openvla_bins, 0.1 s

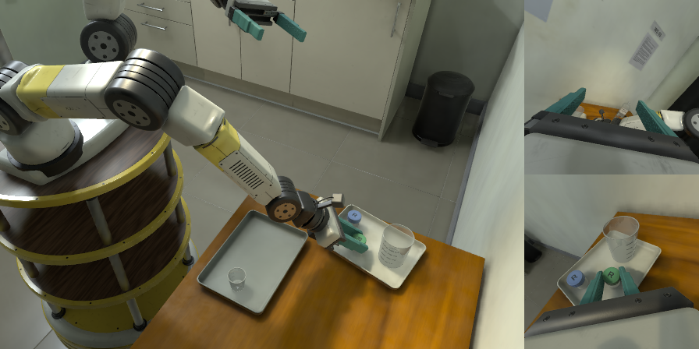R 231 159 1024, 74 41 53, 14 68 -72, 33. L 39 -306 928, 54 63 -56, -79 15 -60, 110. Camera 854, 1 -73 -69

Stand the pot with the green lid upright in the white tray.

128 128 128 128 128 128 131 128 128 128 128 128 128 255
